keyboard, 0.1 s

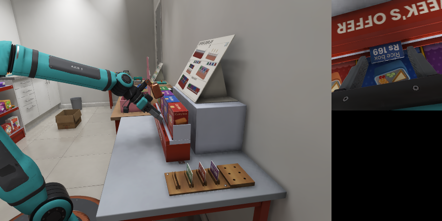R -37 279 830, 71 69 11, -15 0 99, 73. Camera 399, 0 29 96, 100 2 0

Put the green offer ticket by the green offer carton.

> a8 r7 s12
